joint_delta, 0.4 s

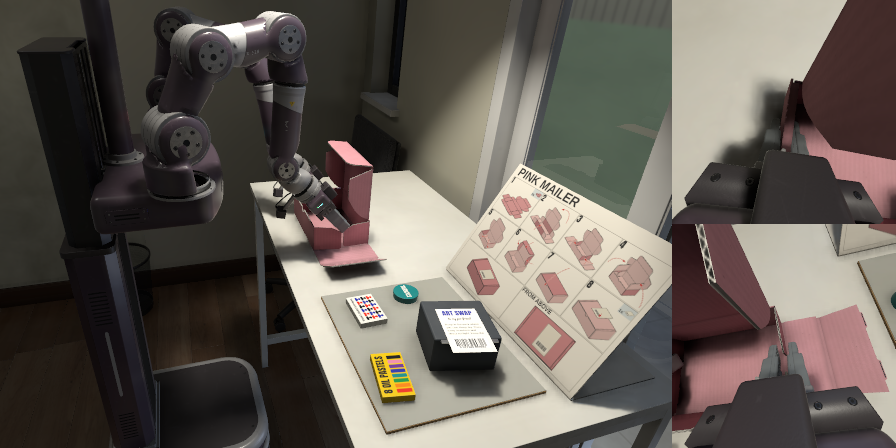R joints -18 25 44 117 17 -47 3, 429 -119 894, 66 -1 -75, -2 -100 0, 14. L joints -16 12 79 78 18 -28 -5, 461 110 848, 61 -2 -79, -3 -100 0, 13. Torso joints 743. Base. Camera 65 -1096 1433, 30 84 -46, 95 -32 4

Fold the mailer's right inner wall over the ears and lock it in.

R682435439542289683520486 L499511513489494473507494 B500500500
